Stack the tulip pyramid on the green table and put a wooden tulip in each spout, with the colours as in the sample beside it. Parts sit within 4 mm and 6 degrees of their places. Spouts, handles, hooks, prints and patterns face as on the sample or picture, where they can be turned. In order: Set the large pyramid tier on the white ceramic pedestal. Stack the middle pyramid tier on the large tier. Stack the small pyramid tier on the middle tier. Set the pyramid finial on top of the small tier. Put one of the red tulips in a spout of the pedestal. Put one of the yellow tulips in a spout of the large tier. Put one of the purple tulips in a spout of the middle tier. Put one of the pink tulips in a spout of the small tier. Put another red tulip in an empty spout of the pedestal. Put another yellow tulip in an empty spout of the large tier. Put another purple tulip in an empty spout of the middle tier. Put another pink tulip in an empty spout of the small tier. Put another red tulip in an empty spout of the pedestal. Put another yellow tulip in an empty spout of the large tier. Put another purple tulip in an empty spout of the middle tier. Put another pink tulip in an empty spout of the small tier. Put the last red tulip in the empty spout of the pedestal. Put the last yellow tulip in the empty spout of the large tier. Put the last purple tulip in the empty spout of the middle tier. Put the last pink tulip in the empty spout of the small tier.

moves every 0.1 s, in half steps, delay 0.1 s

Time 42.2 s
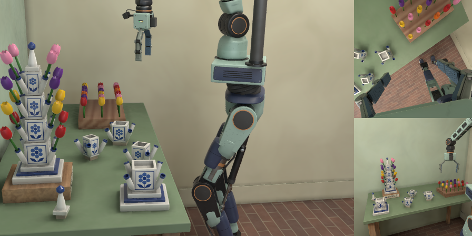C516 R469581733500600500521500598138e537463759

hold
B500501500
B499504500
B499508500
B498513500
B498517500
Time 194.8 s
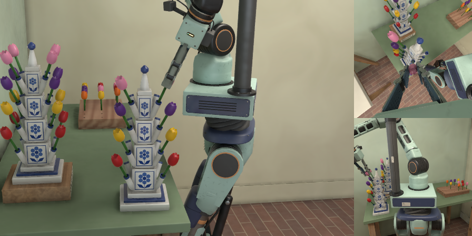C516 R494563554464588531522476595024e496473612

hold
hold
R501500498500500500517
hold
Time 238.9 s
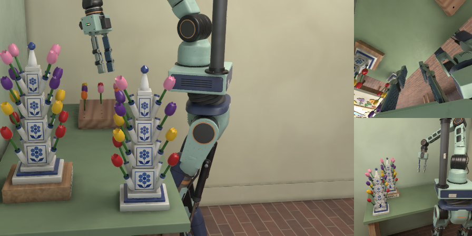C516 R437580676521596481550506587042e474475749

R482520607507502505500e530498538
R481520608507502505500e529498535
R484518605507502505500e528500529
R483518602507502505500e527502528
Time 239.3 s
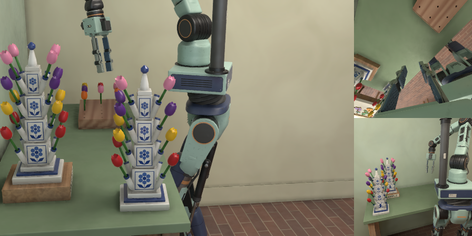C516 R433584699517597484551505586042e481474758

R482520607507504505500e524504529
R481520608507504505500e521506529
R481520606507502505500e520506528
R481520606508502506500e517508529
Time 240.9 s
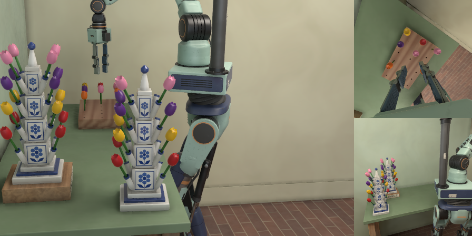C516 R418606790502600498558500581042e491490787

R496538517
R501520503
hold
hold
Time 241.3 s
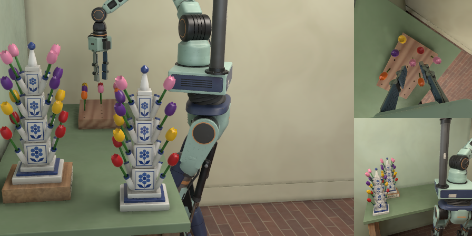C516 R417614795500600500558500581042e489495791

hold
hold
R498516499
R498532499
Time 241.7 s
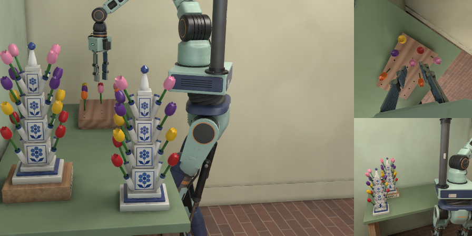C516 R417614795500600500558500581042e489495790

R497548498e485528514
R498552499
R500546500
R500530500
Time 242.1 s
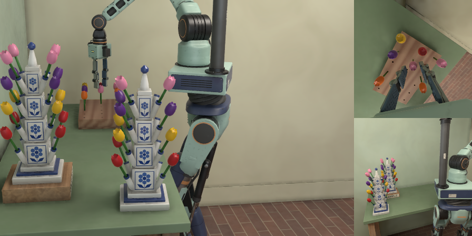C516 R416624795500600500558500581042e486500793

R500516500
hold
hold
R500500500500502500460
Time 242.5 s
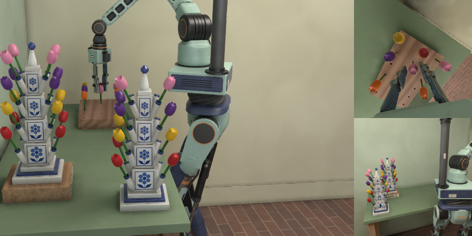C516 R416628795500600500558500581042e484502793

R500500500500502500460
R500500500500500500460
R500500500500500500464
hold
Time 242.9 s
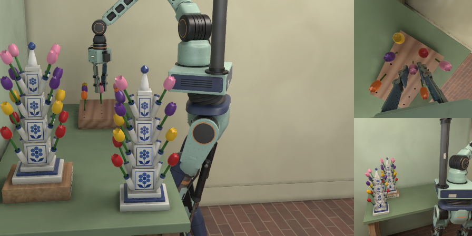C516 R416628795500600500559500581026e484502793

hold
hold
hold
hold
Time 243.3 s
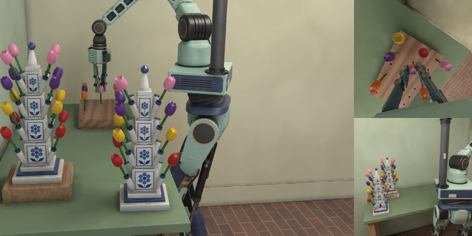C516 R416628795500600500559500581025e484502793

hold
R500482500
R500460500
R501434498e524468490
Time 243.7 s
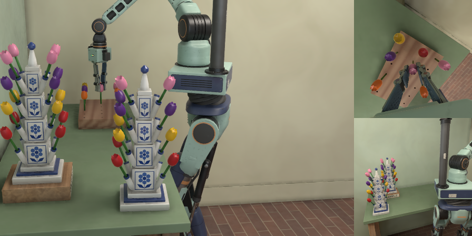C516 R416625795500600500559500581024e485501793

R502416494e530460484
R504410473498498499500
R508418450498498496500
R512432426496498495500
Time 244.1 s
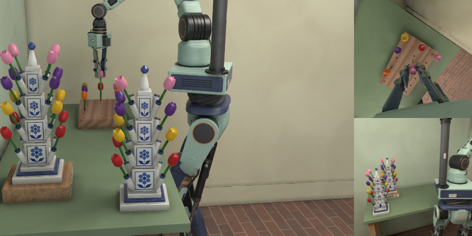C516 R417608791500600500558500581024e490492789

R515446408495498494500e509460465
R516458402495498494500e505468467
R517464400495498494500
R516466399493496493500
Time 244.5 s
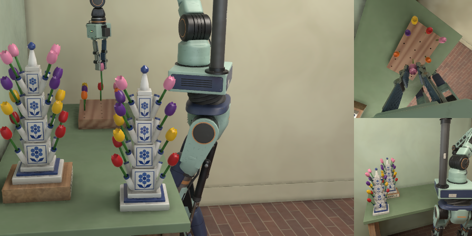C516 R420596771503600497557500582024e493483780

R517466398493496493500
R517470398493498495500e498478467
R517470398493498495500e499482470
R517470398495498494500e494484469
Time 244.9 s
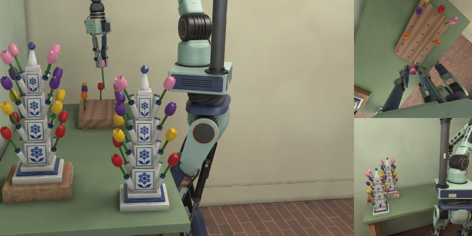C516 R424590752507600494555501583024e493476771

R517470398495498494500e492486470
R516470399495498494500
R517470400493496495500
R518470396493496495500
